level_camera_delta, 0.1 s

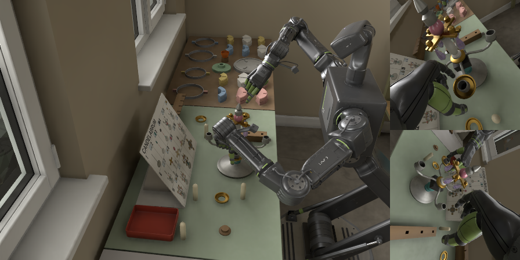R 233 849 1473, -32 93 18, -54 -2 -84, 50, tips 15 2 125, 15 90 126, 6 44 74, -10 40 66, -22 39 60. L 125 946 1197, 13 99 0, 2 0 -100, 47, tips 14 -4 124, 15 -89 125, 6 -43 67, -10 -42 59, -22 -40 53. Base. Camera 1106, -1 57 82, 100 2 0

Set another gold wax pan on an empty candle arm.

R500531542496502494496t500503500i500499500m500500501r500501500l501500500 L467532493500499504501t501500500i500498500m500500506r500501504l501501503 B500500500
